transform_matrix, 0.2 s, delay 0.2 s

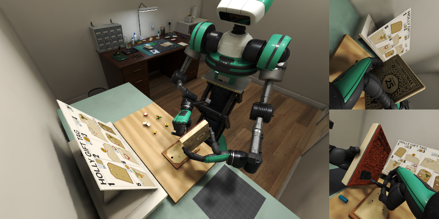R 563 67 973, 41 43 -81, 88 4 47, 1, tips 18 35 106, 19 56 109, 7 46 62, -10 44 55, -22 42 50. L 583 129 1040, -20 -95 24, -87 28 39, 96, tips 15 26 117, 21 -110 121, 4 -109 125, -12 -109 121, -29 -104 102. Base. Camera 953 272 1543, -56 -48 -67, -65 76 0
right matrix: -0.234 0.882 0.410 0.563 0.903 0.040 0.428 0.067 0.361 0.470 -0.805 0.973; gripper: 0.001; thumb: 0.018 0.035 0.106; index: 0.019 0.056 0.109; middle: 0.007 0.046 0.062; ring: -0.010 0.044 0.055; little: -0.022 0.042 0.050
left matrix: 0.441 -0.874 -0.202 0.583 0.127 0.284 -0.950 0.129 0.888 0.393 0.236 1.040; gripper: 0.096; thumb: 0.015 0.026 0.117; index: 0.021 -0.110 0.121; middle: 0.004 -0.109 0.125; ring: -0.012 -0.109 0.121; little: -0.029 -0.104 0.102
base: 0.000 0.000 0.000

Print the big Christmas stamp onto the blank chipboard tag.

right matrix: -0.233 0.881 0.411 0.562 0.903 0.039 0.428 0.068 0.361 0.471 -0.805 0.974; gripper: 0.000; thumb: 0.019 0.050 0.097; index: 0.021 0.042 0.099; ring: -0.011 0.044 0.056; little: -0.021 0.042 0.051
left matrix: 0.442 -0.874 -0.201 0.582 0.129 0.284 -0.950 0.129 0.888 0.394 0.238 1.040; thumb: 0.012 0.005 0.123; index: 0.021 -0.091 0.126; middle: 0.005 -0.091 0.127; ring: -0.012 -0.099 0.123; little: -0.029 -0.103 0.103
